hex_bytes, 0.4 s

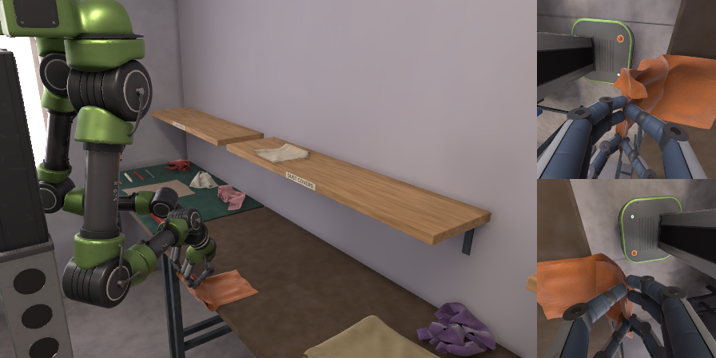R -222 722 1111, -22 97 7, -82 -14 -55, 0, tips 0 -8 144, 12 8 145, -12 8 145. L -264 721 1177, -2 97 -23, 82 15 55, 0, tips 0 7 144, 12 -7 146, -12 -8 146. Base. Camera 1607, 0 33 94, 100 0 0

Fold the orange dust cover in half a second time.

84291995374D7FA820FF580080080080080080080080080083D6E99498AF7F27E2FFF800800800800800800800800800800800800
